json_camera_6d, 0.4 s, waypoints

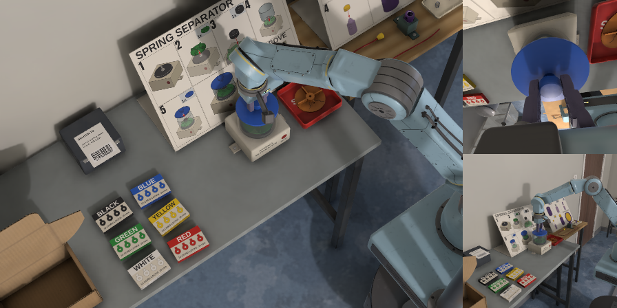R 50 -116 1840, 3 46 89, 82 -52 24, 26. Camera 2521, -4 -45 -89
{"arm": {"position": [0.050, -0.116, 1.840], "rotation": [-0.569, -0.722, 0.393, 0.822, -0.515, 0.244], "gripper": 0.026}}

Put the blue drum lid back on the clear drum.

{"arm": {"position": [0.050, -0.117, 1.840], "rotation": [-0.569, -0.722, 0.393, 0.822, -0.516, 0.243], "gripper": 0.039}}
